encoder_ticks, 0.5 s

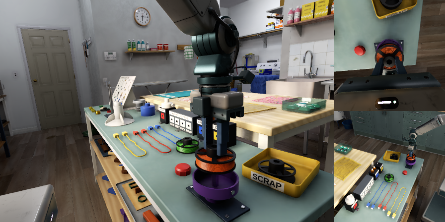R joints 23 24 34 108 -17 53 -168, 524 38 130, 0 0 -100, 13 -99 0, 32. Torso joints 432. Base. Camera 291 -290 300, 35 91 -21, 93 -37 -6
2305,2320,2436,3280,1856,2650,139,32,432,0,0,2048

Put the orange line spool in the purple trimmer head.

2312,2347,2444,3296,1827,2615,154,22,431,0,0,2048
